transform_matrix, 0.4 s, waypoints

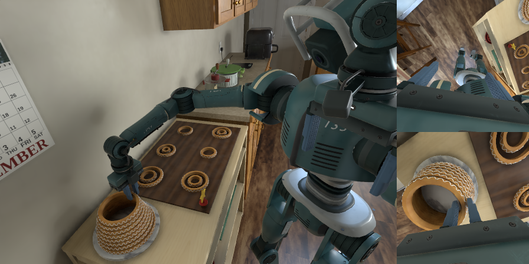R 569 -309 127, -1 0 -100, -85 -53 1, 22. L 245 154 470, 0 0 -100, 0 -100 0, 110. Base. Camera 552 310 715, -33 -78 -53, -90 43 -7
right matrix: 0.534 -0.845 -0.006 0.569 -0.845 -0.534 -0.002 -0.309 -0.002 0.006 -1.000 0.127; gripper: 0.022
left matrix: 1.000 0.002 0.001 0.245 0.002 -1.000 -0.003 0.154 0.001 0.003 -1.000 0.470; gripper: 0.110
base: 0.000 0.000 0.000

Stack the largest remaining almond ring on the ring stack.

right matrix: 0.534 -0.845 -0.005 0.569 -0.845 -0.534 -0.001 -0.309 -0.002 0.005 -1.000 0.139
left matrix: 1.000 0.002 0.001 0.245 0.002 -1.000 -0.002 0.154 0.001 0.002 -1.000 0.470
